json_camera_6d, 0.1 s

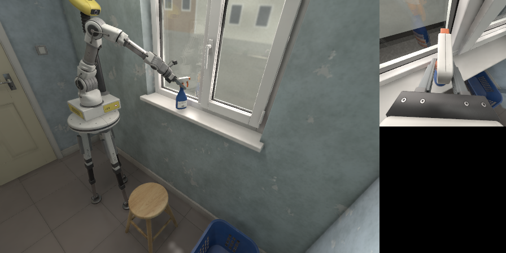R -45 -273 1179, 64 43 64, 40 52 -75, 33. Camera 1616, 6 -84 -55
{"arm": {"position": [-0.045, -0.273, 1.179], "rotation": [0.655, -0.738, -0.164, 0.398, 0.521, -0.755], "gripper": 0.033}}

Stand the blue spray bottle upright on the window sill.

{"arm": {"position": [-0.046, -0.270, 1.181], "rotation": [0.655, -0.738, -0.165, 0.397, 0.522, -0.755], "gripper": 0.027}}
